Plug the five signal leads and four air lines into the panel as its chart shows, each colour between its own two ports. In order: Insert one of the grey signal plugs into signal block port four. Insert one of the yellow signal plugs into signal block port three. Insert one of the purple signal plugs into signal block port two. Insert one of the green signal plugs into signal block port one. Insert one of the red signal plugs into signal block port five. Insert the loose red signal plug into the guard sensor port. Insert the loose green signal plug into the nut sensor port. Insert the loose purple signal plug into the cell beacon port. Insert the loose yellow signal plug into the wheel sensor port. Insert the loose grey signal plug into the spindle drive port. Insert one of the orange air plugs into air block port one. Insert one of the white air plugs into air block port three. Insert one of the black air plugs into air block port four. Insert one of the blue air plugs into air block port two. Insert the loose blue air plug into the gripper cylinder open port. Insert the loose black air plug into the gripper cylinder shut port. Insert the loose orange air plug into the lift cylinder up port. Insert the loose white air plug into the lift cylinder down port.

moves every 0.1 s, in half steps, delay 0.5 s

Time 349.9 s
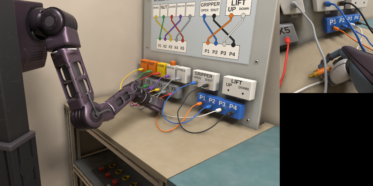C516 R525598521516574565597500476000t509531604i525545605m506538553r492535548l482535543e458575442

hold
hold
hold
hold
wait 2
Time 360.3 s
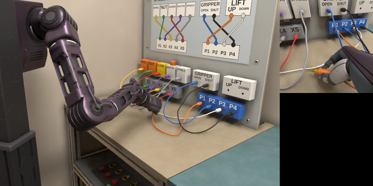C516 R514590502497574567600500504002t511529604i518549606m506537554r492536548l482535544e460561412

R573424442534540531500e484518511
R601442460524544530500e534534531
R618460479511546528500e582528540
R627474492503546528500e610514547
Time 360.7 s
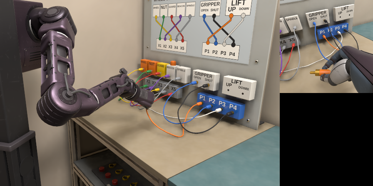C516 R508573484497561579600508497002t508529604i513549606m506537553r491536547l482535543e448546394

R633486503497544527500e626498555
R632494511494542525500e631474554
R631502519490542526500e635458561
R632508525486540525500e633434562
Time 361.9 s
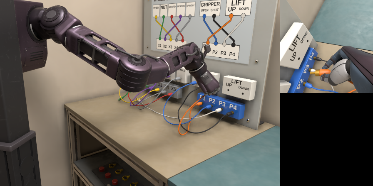C516 R578563482532564570551550430001t507529604i514549606m506537553r491536547l482535543e500529423

Rt507515495i502486495
R498498502495502497500
R498496502489504494500
R496496503482506489500
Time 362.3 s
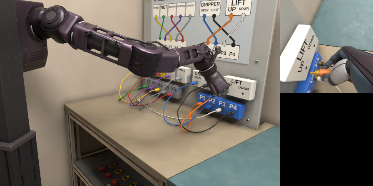C516 R584565484534566567548549428002t507529604i514549606m506537553r491536547l482535543e504525429

R497496505479506487500
R497496505479506487500
R497496505480506489500t503514495i503484493
R497496505480508489500
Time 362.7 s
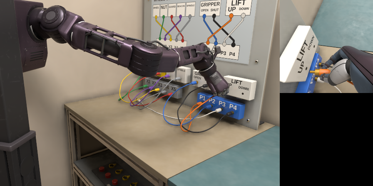C516 R584565484536567565548546425002t510529604i513550606m506537553r491536547l482535543e505524429

R497498505480508489500
R497498505479506487500t502516495i502485494
R497496505481506487500
R496496503486506490500
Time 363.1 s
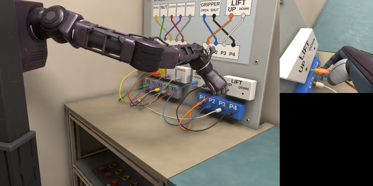C516 R584564484544572553548531418003t511529604i513550606m506537553r491536547l482535543e506521431

R496498501491504495500
hold
R498498500
hold
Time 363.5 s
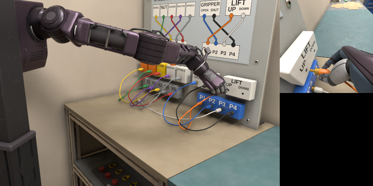C516 R584564484553575541546515412003t510528604i514549605m506537553r491536547l482535543e509516435

hold
R500500510498500502500e510456521
R504498511499504504500e518420546
R507492507498506502500t503517494i502484494
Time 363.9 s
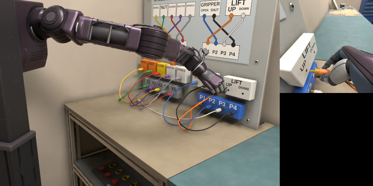C516 R584564484555575537544511411003t509528604i514549605m506537553r491536547l482535543e510514437

R507492505t503520493i502481493
R505496503t503518494i502483494
R505498503t504515495i500486495
Rt508513496i496488495
R498498502
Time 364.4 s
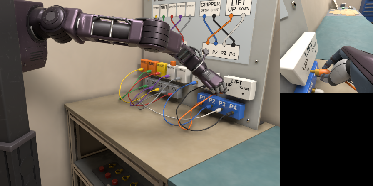C516 R585564486555576535543511410003t509528604i514549605m506537553r491536547l482535543e512503444

Rt511515495i500485493
Rt511519494i501482492
Rt512522492i503479490
Rt512525490i503477489
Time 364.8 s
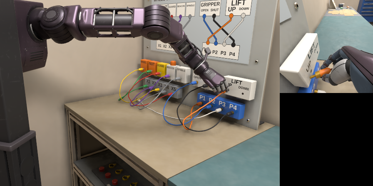C516 R587564486555576535542511410000t504530603i516548606m506537553r491536547l482535543e513499448

Rt513526488i503474486
Rt513529486i505472485
Rt514529486
Rt514526488i504474487
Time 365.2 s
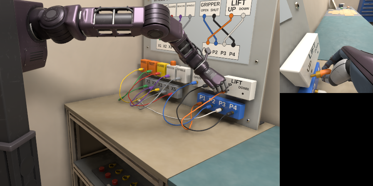C516 R587564487555576535542511410000t505530604i515548606m506537553r491536547l482535543e513499448

R496498503t513518493i502482492m500501498r500501499l500500499
R495498505t514513496i501488495
R493498507500498500500i500486494m500501499
R491498506502496502500t512513496i498484493m500500501
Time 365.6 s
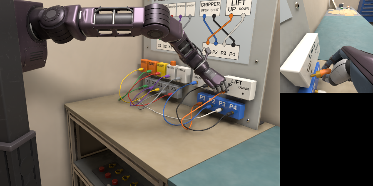C516 R587564487555576535542511410000t504531603i514548606m506537553r491536547l482535543e513499448

R489502506505492505500t512515495i501482493r500500501l500500501e495538462
R491500495507488507500t511518494i503482493e489570439
R494498487509488506500t509519493i504481493e483578438
R496496478509490506500t506519493
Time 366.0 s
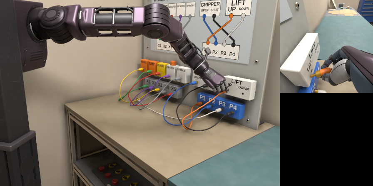C516 R586564487555576535542511410000t506531603i516550606m506538551r491537546l481535542e513498448

R496498487507492503500t501518493
Rt502516494i493482492
R496498499t507510497i490489495
Rt508506499i490493497
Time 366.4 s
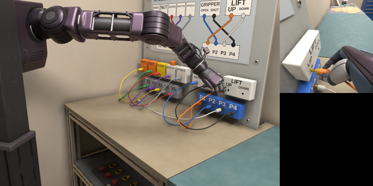C516 R584564488549577541547516413003t513529605i513550606m506538552r491537547l481535542e511509438

Rm500499501r500499501
R498498500i498491496l501499501
Rt501511497i500492497
hold
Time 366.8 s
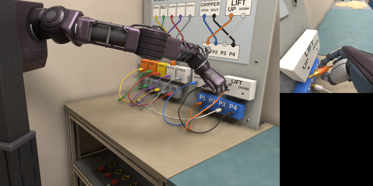C516 R584564486546576546551520416000t508532603i523547606m506538552r491537547l481535543e509515434

Rt498511497m500500501
hold
hold
Rt500510497i502490497
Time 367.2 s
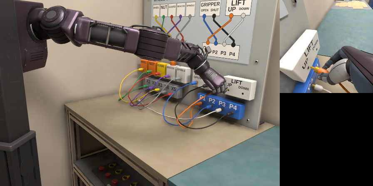C516 R584564485546576546551520416004t515527605i513550606m506537553r491536548l481535543e509515434

hold
R500498500500496502500
R504500501498486502500
R508500501498480502500
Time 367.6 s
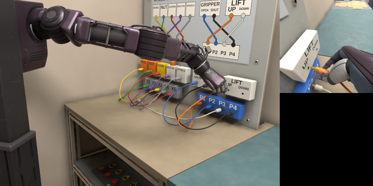C516 R584564485546576546551520416003t512528605i513551606m506537554r491536548l482534544e509515434

R509498503
R507498503t500509497
R505498507
R505498505
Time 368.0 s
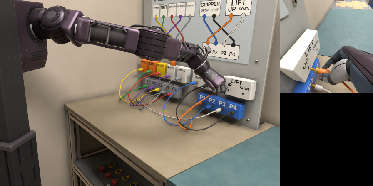C516 R584564485544577547552521417003t511528605i514551606m506537554r491536548l482534544e509515434

Rt502510497i501489497
Rt503511497i502487496m500500499
R499498504t503513496i502485495r500500499
Rt504514495i503484494l500501499
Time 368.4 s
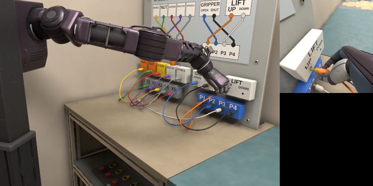C516 R586564486540577550558520421003t510528605i514550606m506537554r491536548l482534544e509515434

Rt504517494i503482492
R496498501i503481492
R493500497t504515495i500484494r500501500
R488500492t506510497i496491497m500501499
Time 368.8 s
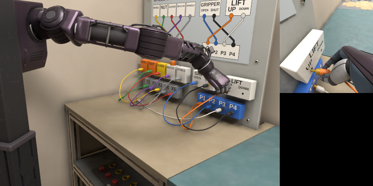C516 R587564486540577549558521421002t508529604i514550606m506537554r491536548l482534544e509514435

R488500490t508507499i494495498
R490498492t510507499m499500500l500500501
R495498497i500491497r500499501
Rt504510497m500499501
